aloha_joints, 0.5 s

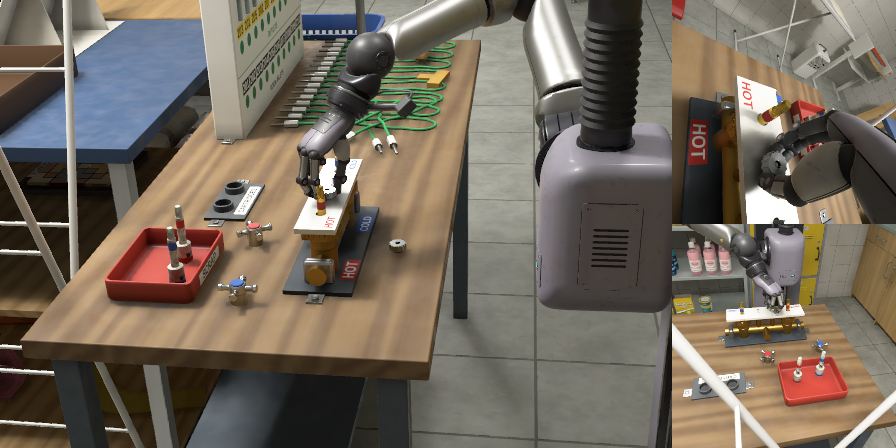R joints 167 53 26 124 -54 -41 -2, 424 -123 910, 0 -1 -100, 72 70 -1, 18, tips 12 24 104, 20 54 105, 6 55 105, -8 36 47. Torso joints 594. Base. Camera 169 1147 1495, 17 -88 -44, -99 -16 -6
[2.914, 0.928, 0.446, 2.160, -0.937, -0.718, -0.043, 0.22, 0.012, 0.024, 0.104, 0.020, 0.054, 0.105, 0.006, 0.055, 0.105, -0.008, 0.036, 0.047, 0.594, 0.000, 0.000, 0.000]

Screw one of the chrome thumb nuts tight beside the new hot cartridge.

[2.893, 0.712, 0.598, 2.295, -1.491, -1.016, 1.468, 0.04, 0.015, 0.041, 0.099, 0.019, 0.046, 0.103, 0.005, 0.046, 0.102, -0.008, 0.035, 0.047, 0.595, 0.000, 0.000, 0.000]
